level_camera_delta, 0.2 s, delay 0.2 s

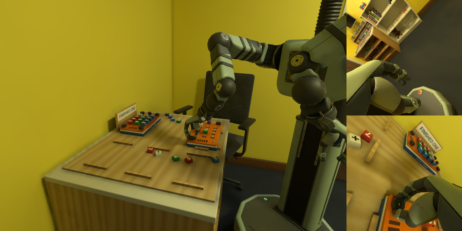R 82 381 794, 0 100 0, -74 0 68, 15, tips 8 26 103, 20 54 105, 7 54 105, -8 36 47. L 422 282 458, -1 100 0, -100 -1 3, 35, tips 12 -15 104, 20 -63 105, 6 -63 105, -9 -34 56. Base. Camera 433, 0 33 94, 100 0 0

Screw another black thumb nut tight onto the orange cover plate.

R500500500500503500485t517530485i497485494m497483492r500500500 L500500499500500500501t500500500i500500500m500500500r500500500 B500500500
